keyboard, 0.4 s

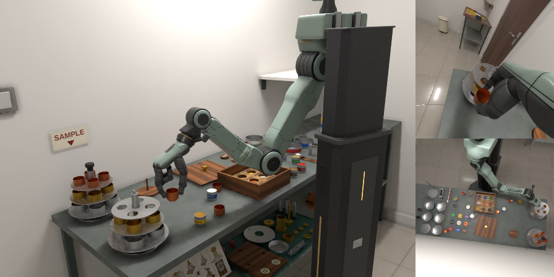R -140 489 1050, 6 99 -16, -94 0 -33, 22, tips 19 27 148, 20 82 150, 8 54 76, -13 50 69. Camera 657, -1 28 96, 100 4 0

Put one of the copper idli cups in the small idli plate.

> a71 r60 s14 q9 x15 ring 0 2 -2
